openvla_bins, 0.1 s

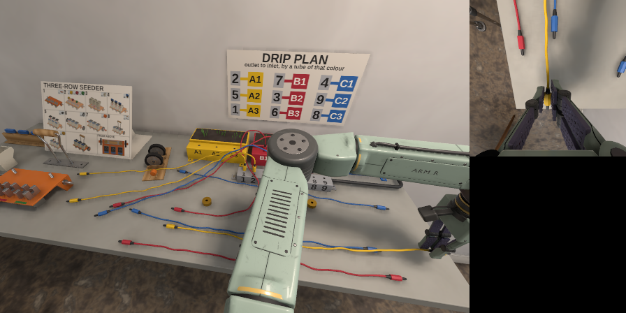R 484 222 493, 7 79 61, 16 -61 78, 11. Base. Head 9 38. Camera 550, 0 -79 -62

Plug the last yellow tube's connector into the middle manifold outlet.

124 113 129 128 136 139 1 128 128 128 128 128
